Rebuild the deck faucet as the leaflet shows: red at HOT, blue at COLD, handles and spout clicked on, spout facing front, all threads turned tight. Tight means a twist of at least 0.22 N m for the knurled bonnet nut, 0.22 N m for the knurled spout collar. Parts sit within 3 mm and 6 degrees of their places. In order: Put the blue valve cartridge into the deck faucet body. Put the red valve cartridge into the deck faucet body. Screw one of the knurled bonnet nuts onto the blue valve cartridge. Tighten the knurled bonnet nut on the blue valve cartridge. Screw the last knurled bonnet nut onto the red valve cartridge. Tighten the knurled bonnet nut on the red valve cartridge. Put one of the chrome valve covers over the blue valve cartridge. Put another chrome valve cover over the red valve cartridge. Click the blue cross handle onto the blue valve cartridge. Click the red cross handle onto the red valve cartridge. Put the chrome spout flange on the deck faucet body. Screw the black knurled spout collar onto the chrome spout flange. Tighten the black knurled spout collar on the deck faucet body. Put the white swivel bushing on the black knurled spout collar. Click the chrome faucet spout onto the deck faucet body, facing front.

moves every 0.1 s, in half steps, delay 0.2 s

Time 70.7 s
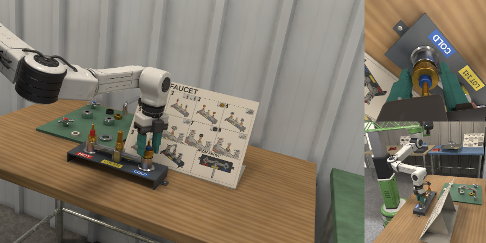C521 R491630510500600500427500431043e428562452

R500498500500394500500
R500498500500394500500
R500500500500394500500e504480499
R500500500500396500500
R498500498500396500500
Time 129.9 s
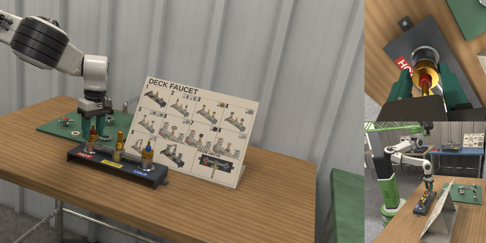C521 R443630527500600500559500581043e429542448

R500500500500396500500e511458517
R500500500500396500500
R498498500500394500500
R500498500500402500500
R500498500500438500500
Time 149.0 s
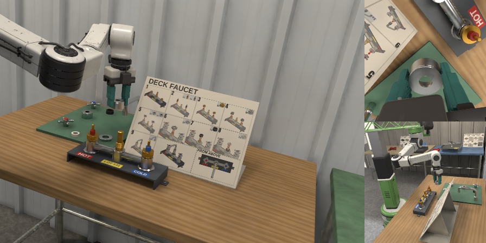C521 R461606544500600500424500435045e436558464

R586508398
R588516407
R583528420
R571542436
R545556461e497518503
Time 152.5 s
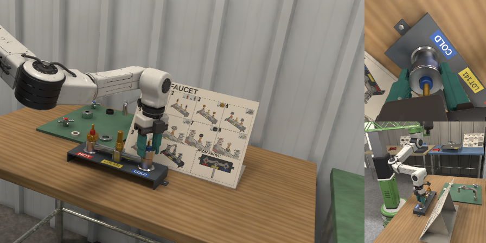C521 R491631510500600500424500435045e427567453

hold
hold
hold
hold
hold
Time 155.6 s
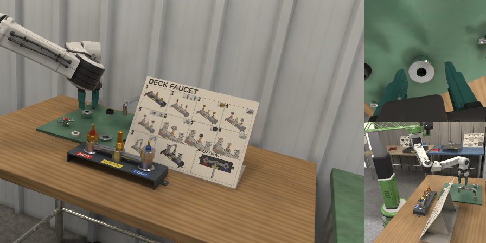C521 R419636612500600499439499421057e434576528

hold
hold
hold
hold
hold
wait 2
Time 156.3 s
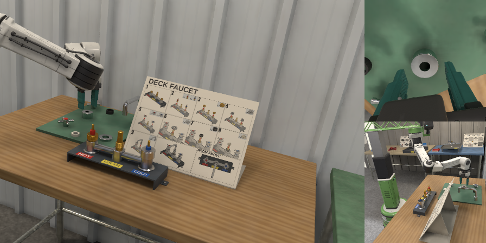C521 R418637614500600500439500421057e434576530

R500514500
R500532500e496510501
R500540500e494512501
R500536500e492514500
R500530500e492514500
R500522500e496510499
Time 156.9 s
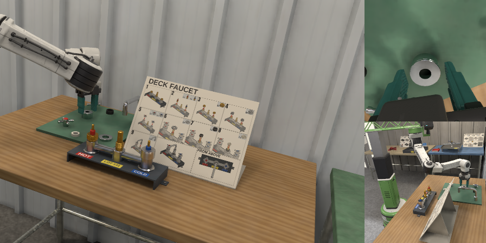C521 R418643614500600500439500421057e433578530

R500512500
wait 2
R500498500500500500460
R500498500500500500460
R500500500500500500460
hold
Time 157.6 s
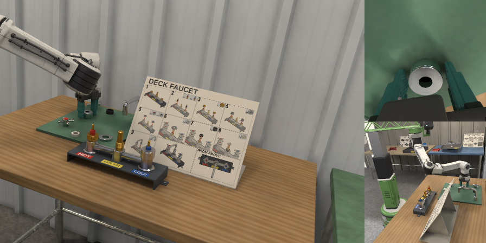C521 R418647615500600500439500421057e432580530

R500500500500500500460
R500498500500500500490
R500498500500500500490
R500498500500500500490
hold
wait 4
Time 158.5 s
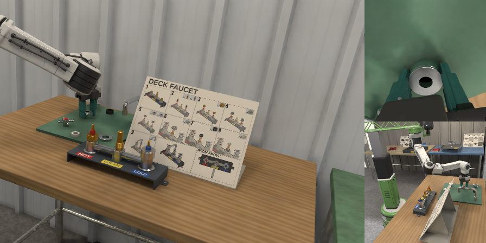C521 R418647615500600500439500421044e432580530

R501480494
R503456484
R511438459
R519432432e531472435
R525432411e531470413
R528436402e525474403
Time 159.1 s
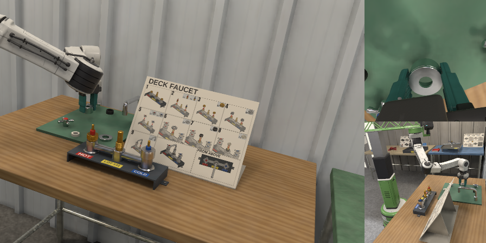C521 R420638609500600500439500421044e434578526

R529442396e518478398
R530448392e511478392
R531452388e504478388
R529456388e498474389
R531460386e488476387
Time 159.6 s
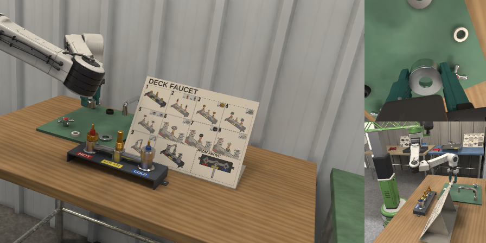C521 R428622582500600500439501421044e440571500

R531462386e480476387
R531468384e472472385
R531472384e470442383
R531482384e460442385
R531492388e449466397
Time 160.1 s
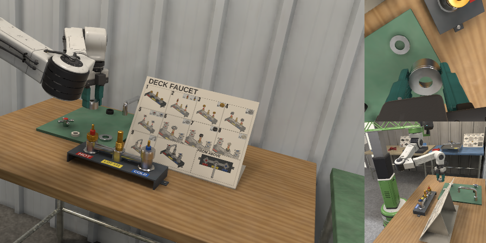C521 R436612553500600500439500421044e436565470

R527510406e447494417
R520526429
R511542457
R504554480
R501550496
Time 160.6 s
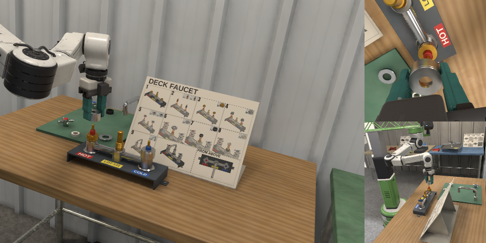C521 R443614528500600500439500421044e424558445

R500538500
R500520500
hold
hold
hold
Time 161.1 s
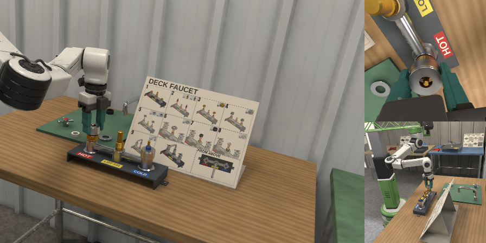C521 R443624527500600500439500421044e421565444

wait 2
R500502500
R500504500
R500508500
R500510500
R500512500
R500510500
R500510500
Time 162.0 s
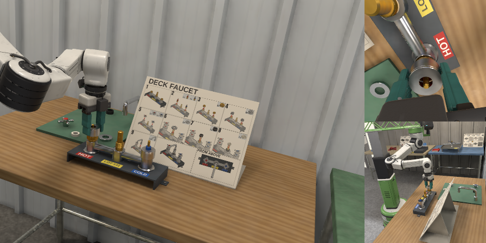C521 R443626527500600500439500421044e421566444

R500510498
R500512498
R500512500
R500510500
R500510500500500500513e500498500
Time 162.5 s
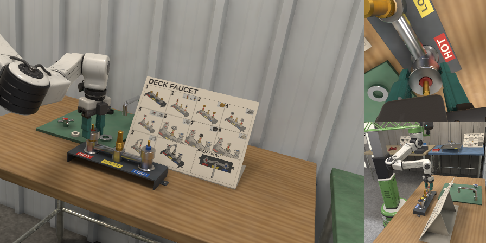C521 R443629527500600500439500421044e420568444

hold
R500502500
hold
hold
R500500500
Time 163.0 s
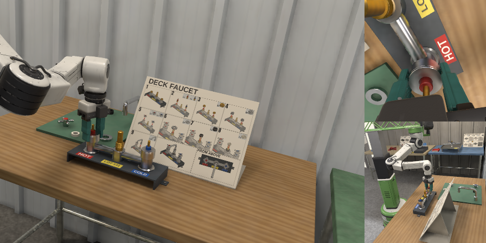C521 R443631527500600500439500421044e420568445

hold
hold
R500476500
R499450504
R496424520
R491414541500498500496
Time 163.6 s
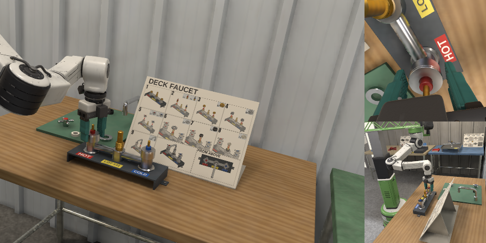C521 R443630527500600500439500421057e420567445

R484422572500496500500e559460560
R481442598500494500500e569468589
R477466614500490500500e567484607
R476486622500488500500e558496617
R473502623500488500500e547504621
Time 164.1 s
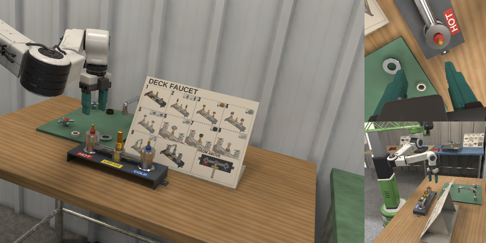C521 R440611541500600500441500419057e432558456

R473512623502488500500e536504625
R475518624502486500500
R476524622502486500500
R476528622502488500500
R476532620502488498500e498508620
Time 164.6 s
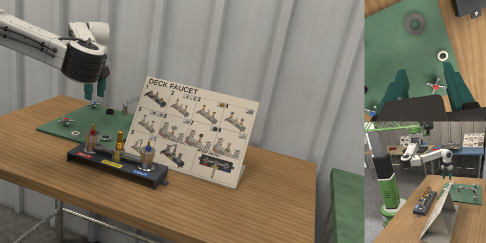C521 R433611574500600499451499413053e443558489

R476536620502488498500
R476538618502486498500
R476540618502488500500
R478542618502488500500e465508615
R479544616502488498500e457506611
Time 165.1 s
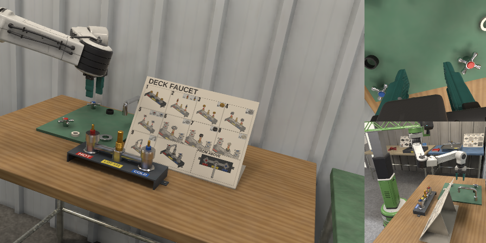C521 R426620605500600499461499408053e442562521

R480542610502490498500e450506606
R481540596502492498500e449506591
R487534579502494498500
R492526558
R496516538
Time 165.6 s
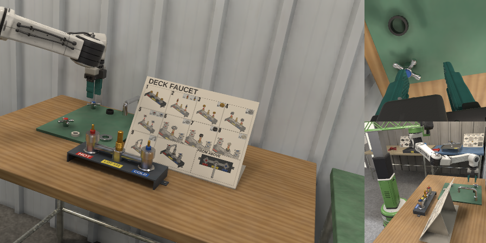C521 R420631635499600499470499405053e429563550

R500508518
hold
R502500498500500500500
hold
hold
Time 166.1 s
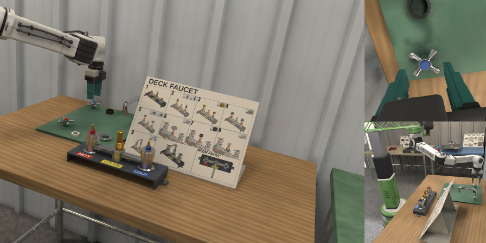C521 R418635644500600500471500404053e423564558

R500516500
R500532500500502500500
R500542500500504500500
R500540500
R500532500
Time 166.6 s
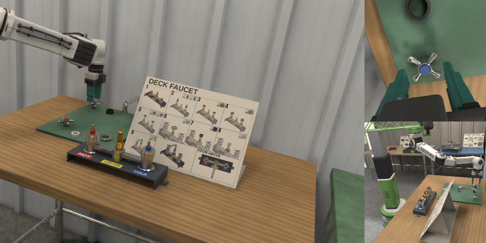C521 R418639644500600500470500405053e422566559

R500522500e495504503
R500510500
hold
hold
R500500500500500500460
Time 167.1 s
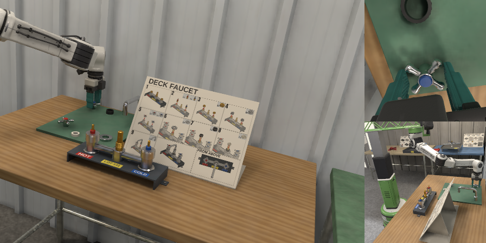C521 R418645644500600500469500405053e420569559

R500500500500500500460
R500500500500500500460
hold
R500498500500500500460
R500498500500500500490
R500498500500500500490
R500498500500500500490
hold
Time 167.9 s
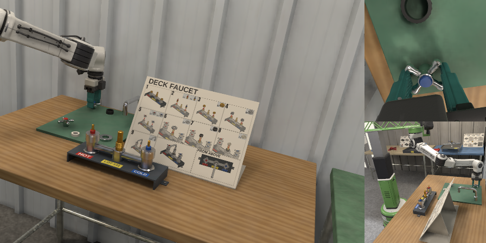C521 R418645644500600500469500405044e420569559

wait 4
R501476494
R507454485
R522438458500496500500
R532436427500492500500e564474424
R542438403500490500500e569474400
R542448390500486502500e562480393
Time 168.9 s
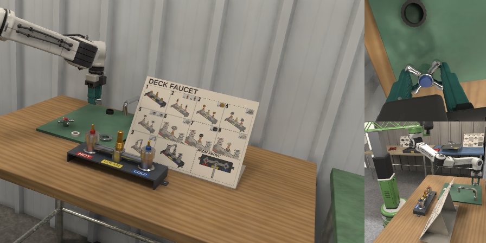C521 R420638640500600500470500404044e425567555

R543456387498484502500e551484388
R546462383498482500500e543482387
R548464384498480500500e535478385
R550466384498480502500e527476387
R552468384498480502500e517480385
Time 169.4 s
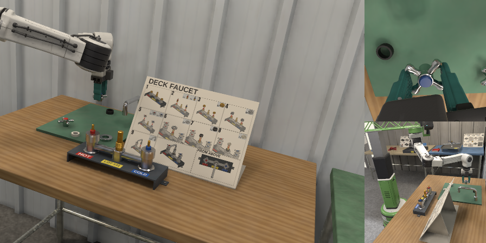C521 R432624612501600501483501401044e440561526

R554470383500478500500e509480383
R556474385500478500500e502476386
R556476385498478502500e495474390
R558476386498480502500e488476395
R560478386500480500500e482476396
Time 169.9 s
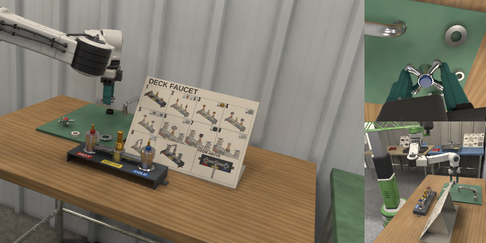C521 R446616582500600501502501400044e445556495

R563478389500478500500
R563480389498478500500
R565482389498480500500
R567486392500480500500e469476426
R569488392500480500500
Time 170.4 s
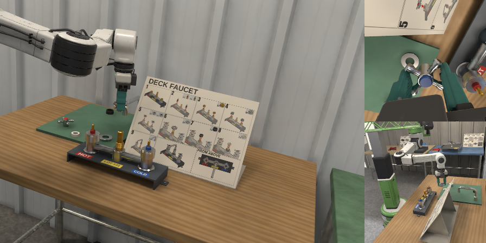C521 R462611553500600500521500402044e440550469

R571490393500482500500
R570496396500484500500
R566502402498486500500
R557510416498490498500e485496476
R547516435498494498500e492500488
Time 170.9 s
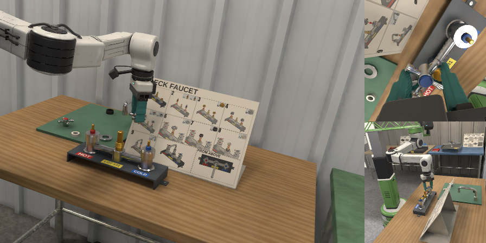C521 R480608524499600501538501407044e432546453

R529524459e495510495
R514526485500498500500e500514502
R503518497e498510500
Re500502500
hold
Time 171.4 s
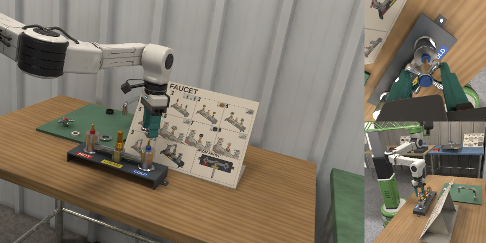C521 R491613510500600500543500410044e430548450

hold
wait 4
R498500500
R498502500500502498500
R500506500
R500510500
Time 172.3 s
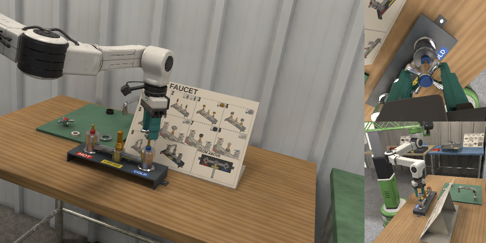C521 R491614510500600500543500410044e430548449

R500510500
R500510500
R500510500
R500512502
R500512500
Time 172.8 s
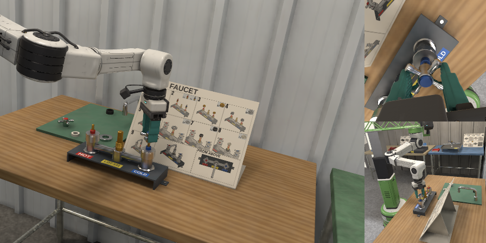C521 R491617510501600500542500409044e429549449

R500512500
R500510500
R500510500
R500510500
R500512500
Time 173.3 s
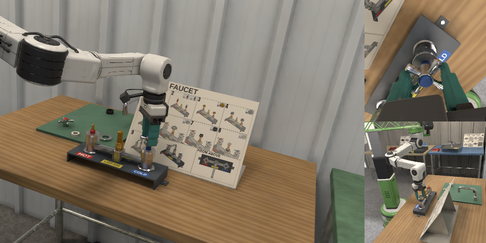C521 R491620510501600500542500409044e429552450

R498518500
R498520500
R498522500
R500518502
R500514502
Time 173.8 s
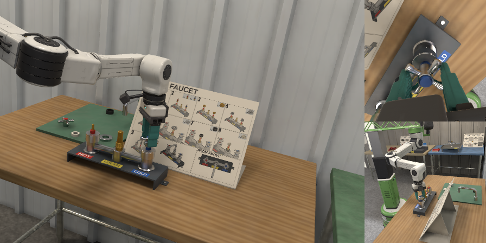C521 R491620510501600500542500409043e429552450

R498510502
R500504502
R500500500
R500494500
R500492500
hold
hold
R500496502
R500498502500500500510
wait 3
R498498500
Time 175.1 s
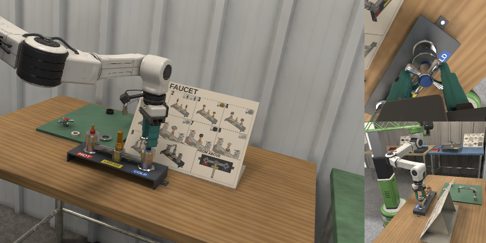C521 R491620510501600500542500409044e429552450

R498476498e501480496
R498452500e501468494
R490440508e501464494
R474444523e499470494
R450458542500506500500e499480496
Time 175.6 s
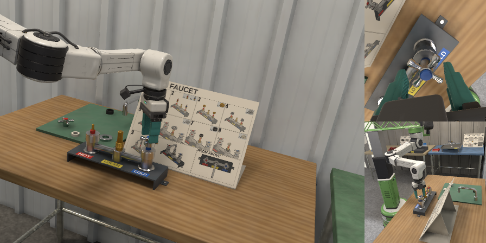C521 R491615510501600500542500409053e429549449

R429478562500512500500e505492505
R414496575500516502500e506506510
R409510580500518502500e512512519
R408518582502520500500
R409526580502522502500
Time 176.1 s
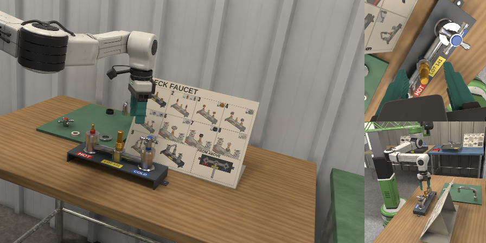C521 R476607523501600500535500406053e430545449

R409528580500522502500
R409530578500522500500
R411532579500522500500e523534554
R411534579502522500500e523536564
R411538579502522502500e521542572
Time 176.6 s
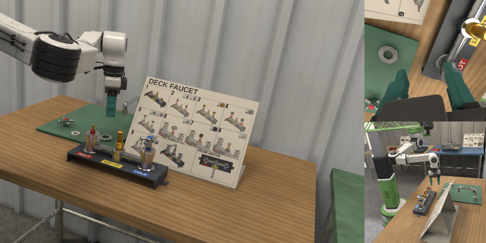C521 R452613544501600500517500401053e435552459

R412538577500522502500e518548578
R412538577500522500500e514548585
R412540577500520500500
R414540575502518500500
R419540572502518500500
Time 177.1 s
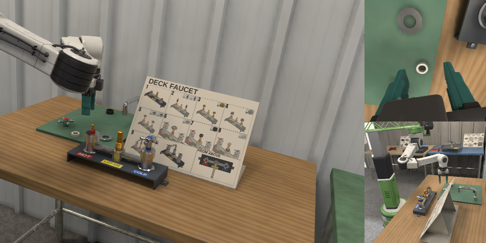C521 R428623564500600500497500400053e440563479

R427536562500514500500
R439530552500510500500e491530570
R457520538
R472514525
R485508511
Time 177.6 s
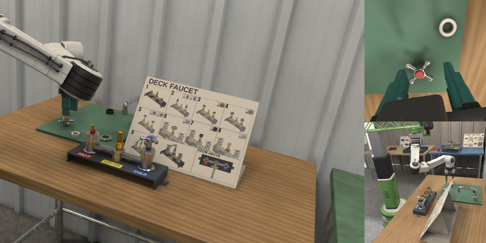C521 R408633582500600499482499402053e438575501

R495502505
hold
hold
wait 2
R500500498
R502500498
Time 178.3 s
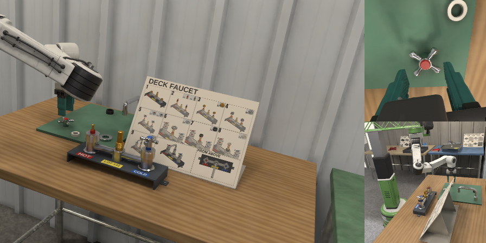C521 R404635585500600500482500402053e437577506

hold
hold
hold
R500516500500502500500
R498532500
R498540500500502500500
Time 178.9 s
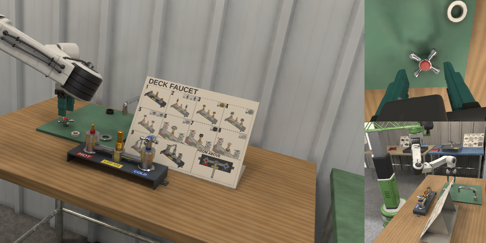C521 R404635585500600500482500402053e437577505

R500538500
R500532500
R500522500
R500512500
hold
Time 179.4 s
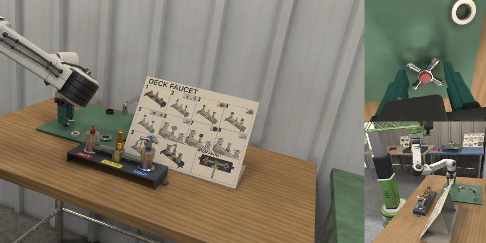C521 R404644585500600500481500402053e435582505

hold
R500498500500500500460
R500498500500500500460
R500500500500500500460
Re504494499
R500500498500500500460
R500498500500500500490
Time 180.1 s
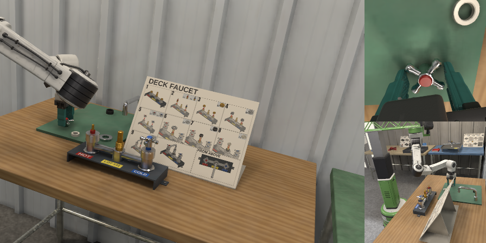C521 R404645585500600500481500402051e435583505

R498498500500500500490
R498498500500500500490
hold
R500500500
hold
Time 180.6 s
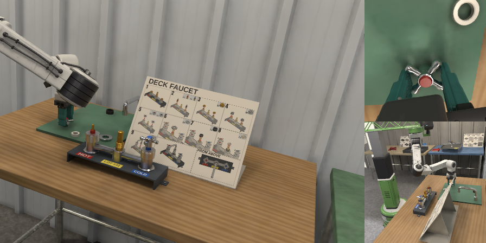C521 R404645585500600500481500402044e435582505

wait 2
R505474497
R515450489
R541432470500492500500
R564426450500484500500e526438436
R580428434500476500500e523430413
R583434422500470500500e513430403
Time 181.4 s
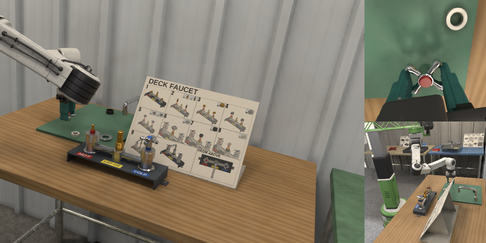C521 R408637582500600500483500402044e437578501

R581440411500464500500e502430396
R574446404498462500500
R568452396498462500500
R560456392498462500500
R551462390500464500500
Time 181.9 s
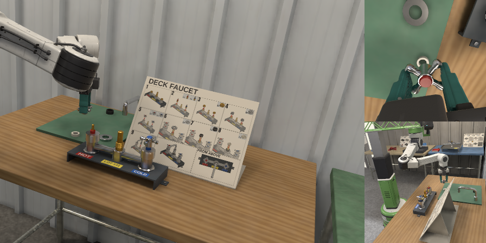C521 R429620561500600501511501401044e440559475

R540472392500468500500
R529484406498476500500e451468416
R520494427498486500500e461474442
R512508455498494500500
R505516479500498500500
